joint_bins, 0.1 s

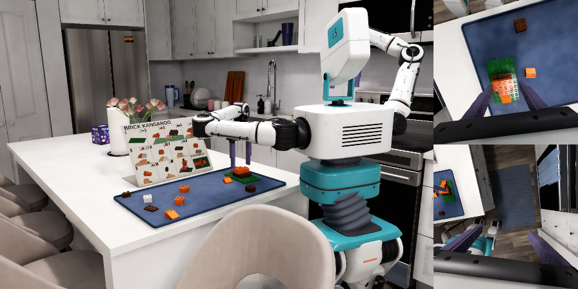R joints -14 147 50 77 144 -115 34, 356 -261 422, 0 0 -100, 0 -100 0, 128. L joints 93 49 -85 105 -87 96 -112, 454 228 75, 1 1 -100, -21 98 0, 75. Torso joints 370. Base. Camera -1009 858 527, 92 -32 -22, -34 -94 -2

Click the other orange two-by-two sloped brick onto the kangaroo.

128 128 128 128 128 128 128 255 127 141 130 132 129 129 113 98 128 128 128 128
